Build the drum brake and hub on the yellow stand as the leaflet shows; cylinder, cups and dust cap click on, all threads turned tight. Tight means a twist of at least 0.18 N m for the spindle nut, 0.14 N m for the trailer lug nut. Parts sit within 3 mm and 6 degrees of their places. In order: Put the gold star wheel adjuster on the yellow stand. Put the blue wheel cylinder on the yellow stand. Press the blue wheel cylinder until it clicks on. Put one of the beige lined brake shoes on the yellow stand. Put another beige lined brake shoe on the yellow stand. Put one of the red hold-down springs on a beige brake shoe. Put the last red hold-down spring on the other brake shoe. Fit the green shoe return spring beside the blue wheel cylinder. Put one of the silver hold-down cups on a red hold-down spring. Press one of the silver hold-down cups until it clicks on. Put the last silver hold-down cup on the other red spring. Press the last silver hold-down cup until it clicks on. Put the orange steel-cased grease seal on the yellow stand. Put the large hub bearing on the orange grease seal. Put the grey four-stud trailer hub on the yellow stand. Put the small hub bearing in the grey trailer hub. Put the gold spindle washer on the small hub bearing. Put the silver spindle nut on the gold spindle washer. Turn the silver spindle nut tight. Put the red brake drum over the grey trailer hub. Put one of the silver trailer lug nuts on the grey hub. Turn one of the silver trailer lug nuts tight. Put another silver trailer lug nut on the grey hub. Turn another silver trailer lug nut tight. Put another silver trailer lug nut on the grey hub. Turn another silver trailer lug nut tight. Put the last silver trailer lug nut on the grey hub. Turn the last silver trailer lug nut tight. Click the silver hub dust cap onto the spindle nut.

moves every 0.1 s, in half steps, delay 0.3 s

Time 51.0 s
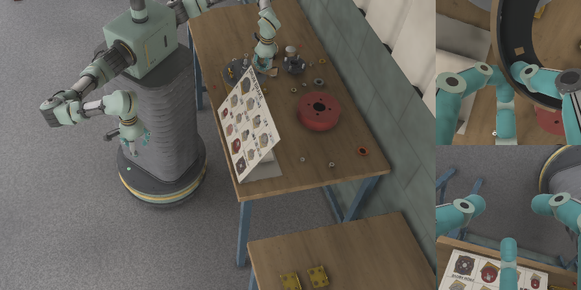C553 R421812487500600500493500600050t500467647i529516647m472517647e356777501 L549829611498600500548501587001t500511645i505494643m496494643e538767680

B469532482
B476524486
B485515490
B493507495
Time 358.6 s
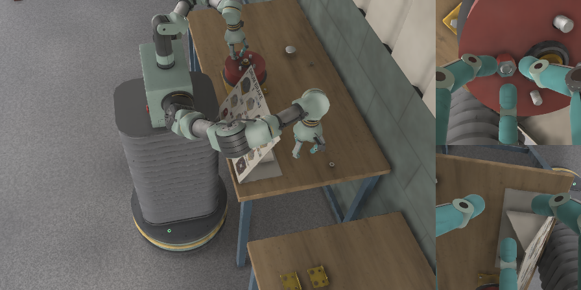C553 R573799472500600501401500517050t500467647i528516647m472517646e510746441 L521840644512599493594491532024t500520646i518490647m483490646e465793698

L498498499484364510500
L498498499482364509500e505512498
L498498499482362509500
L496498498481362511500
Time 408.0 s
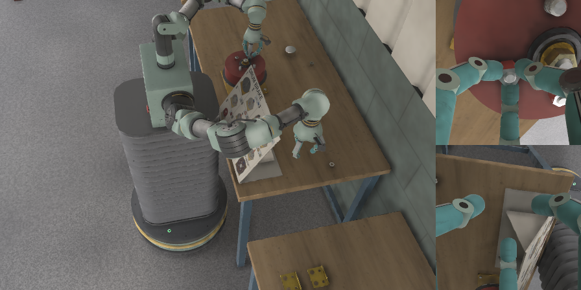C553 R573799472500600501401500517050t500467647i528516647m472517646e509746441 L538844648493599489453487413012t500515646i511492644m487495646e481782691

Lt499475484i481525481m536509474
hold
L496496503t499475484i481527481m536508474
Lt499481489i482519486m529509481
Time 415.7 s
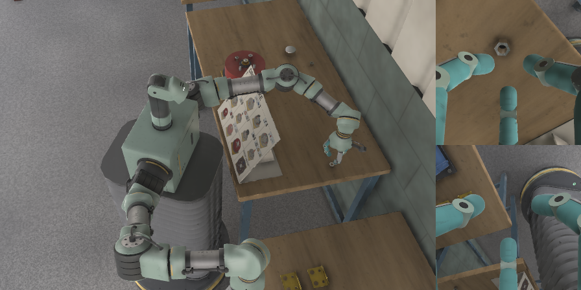C553 R518800346501600501423500563050t500467647i528516647m472517646e447746351 L620858506500600500493500400032t500524646i521488647m480488647e561781543

hold
L498498500
hold
L498512504500504500500
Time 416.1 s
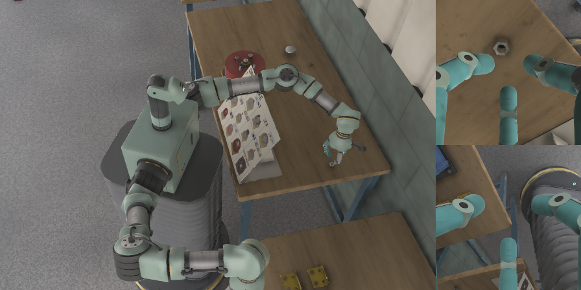C553 R518799347501600500423500563050t500467647i528516647m472517646e447746351 L620858506501600500493500400032t500524646i521488647m480488647e561781543

L499534510500510500500
L501558514500516500500
L501572514500518500500
L501572510500514500500
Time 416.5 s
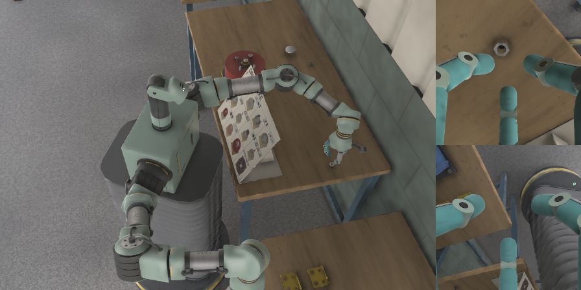C553 R518799347501600500423500563050t500467647i528516647m472517646e447746351 L620859506501600500492500400032t500524646i521488647m480488647e561781543

L498562506500508500500
L498542504
hold
L498506502
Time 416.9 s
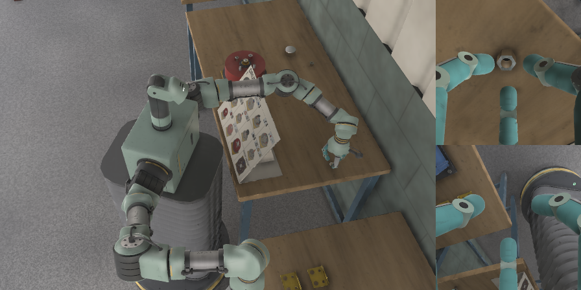C553 R518799347501600500423500563050t500467647i528516647m472517646e447746351 L621870508500600500483500401032t500524646i521488647m480488647e562789542

hold
hold
L496498502i499500500m501501500
Lt500496500i496502500m505503500
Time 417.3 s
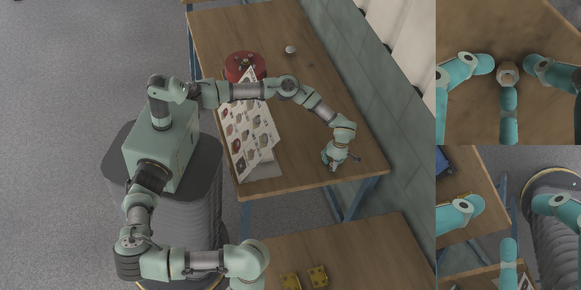C553 R518799347501600500423500563050t500467647i528516647m472517646e447746351 L621876508500600500482500402032t500524646i521488647m480488647e563792542

hold
Lt500496500i496503500m505503499
Lt500496500i495503500m505503499
Lt500496500m505503500
Lt500496500i495502500m504502500
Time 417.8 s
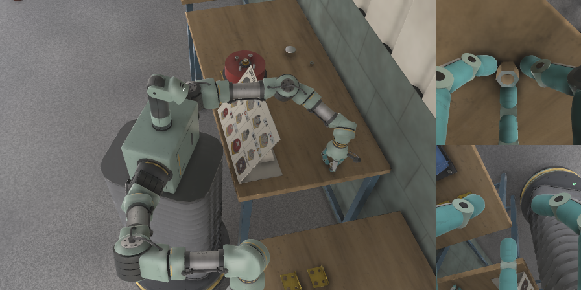C553 R518799347501600500423500563050t500467647i528516647m472517646e447746351 L621876508500600500482500402024t500521646i518490647m484491647e563793542

Lt500496500i499500500m500499500
Lt500496498i493504496m507504496
Lt500490494i484509490m516509490
Lt500484491i477513485m523514485
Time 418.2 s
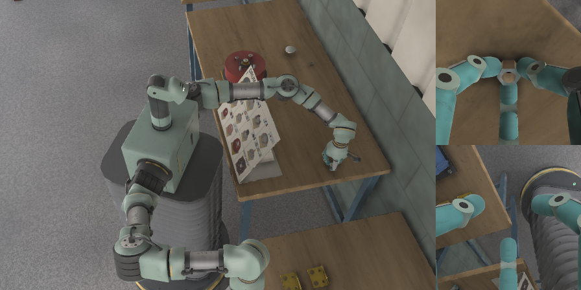C553 R518799347501600500423500563050t500467647i528516647m472517646e447746351 L621876508500600500482500402016t500517647i514492647m487493647e563793542

L498492502i478513485m522513485
L498482502
L499466508i478512486
L501452516m521512486
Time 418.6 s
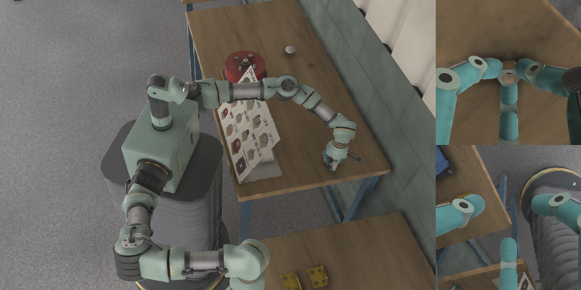C553 R518799347501600500423500563050t500467647i528516647m472517646e447746351 L621876508500600500482500402013t500516646i513493646m488494646e563793542

L504444528
L506444536
L506456532
L503474520
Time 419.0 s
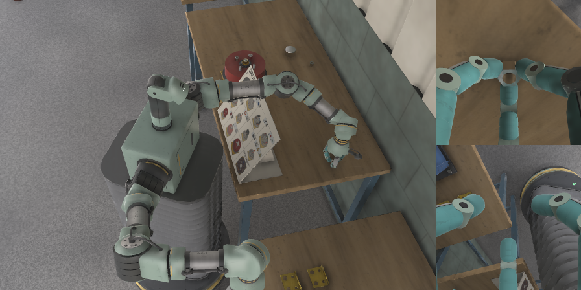C553 R518799347501600500423500563050t500467647i528516647m472517646e447746351 L621870510500600500482500402013t500516646i513493646m488494646e562790543

L501488508
hold
hold
hold
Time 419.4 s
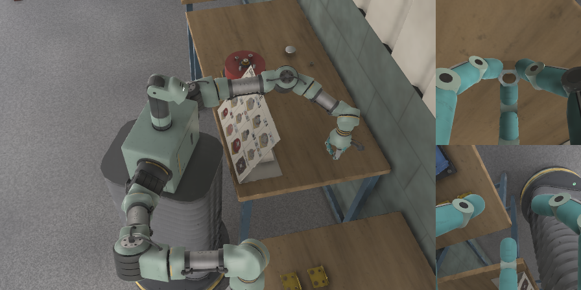C553 R518799347501600500423500563050t500467647i528516647m472517646e447746351 L623864514500600500482500402013t500516646i513493646m488494646e562786546

B499501499
B495506496
B488515490
B480526482
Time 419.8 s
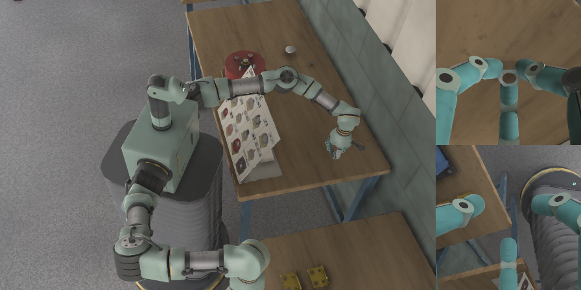C553 R518799347501600500423500563050t500467647i528516647m472517646e447746351 L623864514500600500482500402013t500516646i513493646m488494646e562786546

B474535476
B468542471
B464548468
B462551465
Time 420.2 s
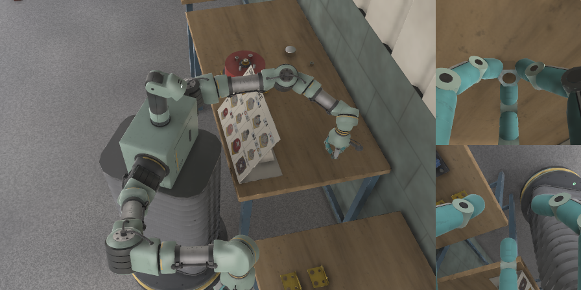C553 R507800354501600501426500567050t500467647i528516647m472517646e436746363 L620864517500600500477500403013t500516646i513493646m488494646e560785553

B462551465
B463549466
B466545469
B471539473
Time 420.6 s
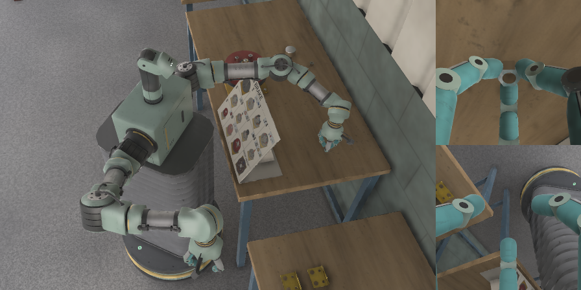C553 R488799373501600500432501573050t500467647i528516647m472517646e421746383 L615864524500600500468500405013t500516646i513493646m488494646e559785562

B477530479
B484521486
B492511493
B495505496
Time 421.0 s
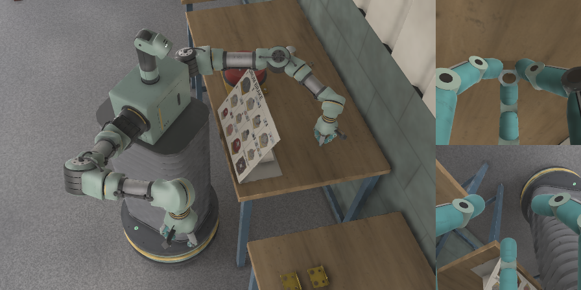C553 R470799394501600500439501579050t500467647i528516647m472517646e402746413 L610864532500600500460500409013t500516646i513493646m488494646e558786575

B490508493
Lt500483491i479512486 B481517486
B472526478
B464533473
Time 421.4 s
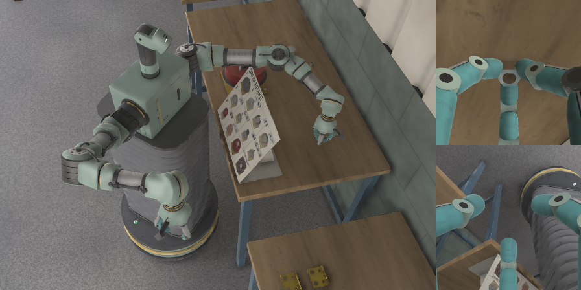C553 R467800395500600501441500581050t500467647i528516647m472517646e398746419 L610865532500600501458500409013t500516646i513493646m488494646e558786578

B457539469
L498498505 B454542466
B453543465
B454542466
